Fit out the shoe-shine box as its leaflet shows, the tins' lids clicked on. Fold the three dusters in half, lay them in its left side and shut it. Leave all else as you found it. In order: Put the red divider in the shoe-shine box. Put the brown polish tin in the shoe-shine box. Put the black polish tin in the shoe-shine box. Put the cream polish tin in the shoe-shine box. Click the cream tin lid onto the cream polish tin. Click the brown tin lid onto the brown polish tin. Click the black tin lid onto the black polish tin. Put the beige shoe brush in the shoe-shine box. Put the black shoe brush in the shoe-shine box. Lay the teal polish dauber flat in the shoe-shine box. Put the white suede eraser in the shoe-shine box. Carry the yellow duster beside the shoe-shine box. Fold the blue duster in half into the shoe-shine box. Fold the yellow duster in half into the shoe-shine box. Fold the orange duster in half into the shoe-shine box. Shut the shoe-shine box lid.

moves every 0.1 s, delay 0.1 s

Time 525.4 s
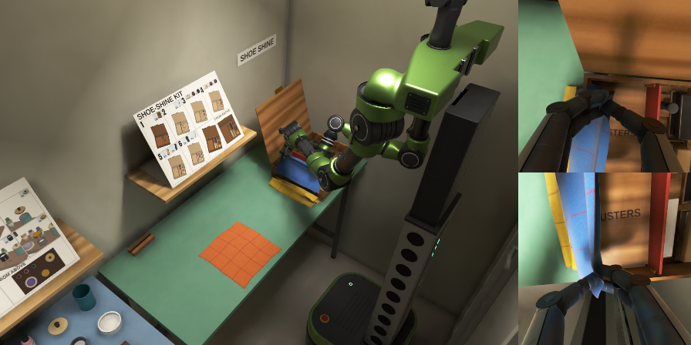C541 R579813617497600502562500579000t500486642i512496644m488499642e667765587 L540813646473594521561500579000t500506641i512493644m488494644e578756541

hold
R501499498
hold
hold
hold
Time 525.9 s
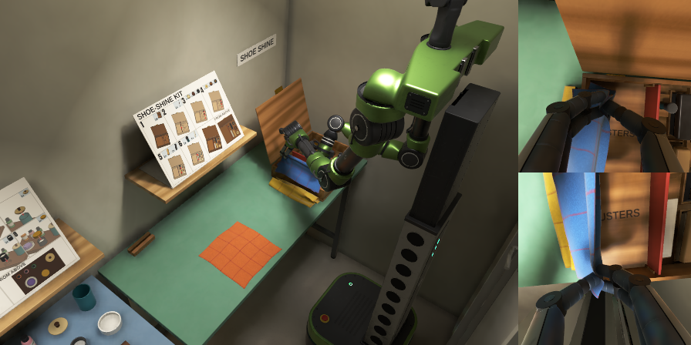C541 R579813617497600502562500579000t500486642i512496644m488499642e667765587 L540813646473594521561500579000t500506641i512493644m488494644e578756541

hold
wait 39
R504507503501499499500 L504506503501500500500
R507515507501499498500 L507514506
R509522509 L509521509501500499500
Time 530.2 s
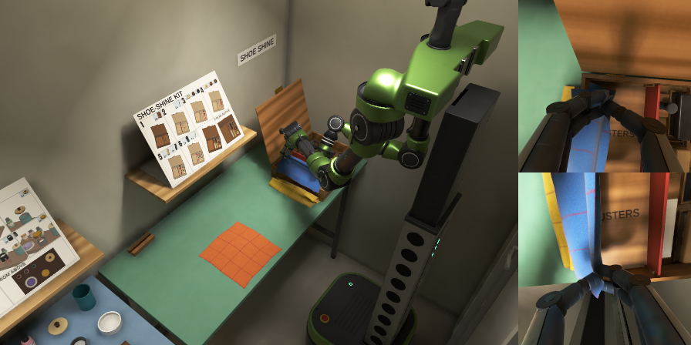C541 R580815618498600503561499579000t500486642i512496644m488499642e667765587 L541815647473594521561500579000t500506641i512493644m488494644e578755541

R509524509500500497500 L509524509502500499500
R509525509500500497500 L508524510
R509524510501500497500 L508524509503500499500
R509524509502500497500 L508524509503500498500
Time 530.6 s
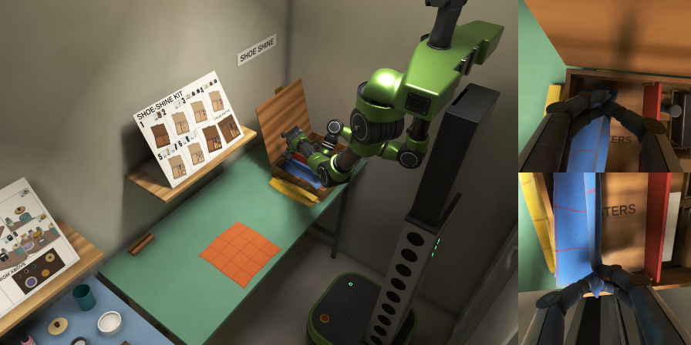C541 R583824622502600503561497579000t500486642i512496644m488499642e666765588 L543824651474594523561498579000t500506641i512493644m488494644e578754545

R509524509503500497500 L509524509504500497500
R510523510505500496500 L510522511505500496500
R511522511505500496500 L510521512506500496500
R511518513506500496500 L511517513506500496500
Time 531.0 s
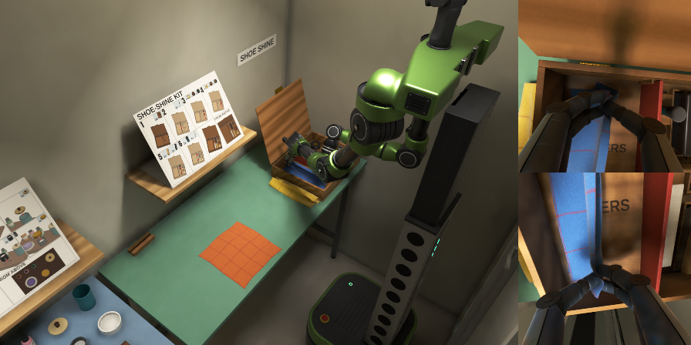C541 R586832626506600507561491579000t500486642i512496644m488499642e665765588 L547832655478594528561491579000t500506641i512493644m488494644e577751549

R512514513506500496500 L511514512506500496500
R511509511505500496500 L510509511505500496500
R509505508504500497500 L508505508504500497500
R506502505
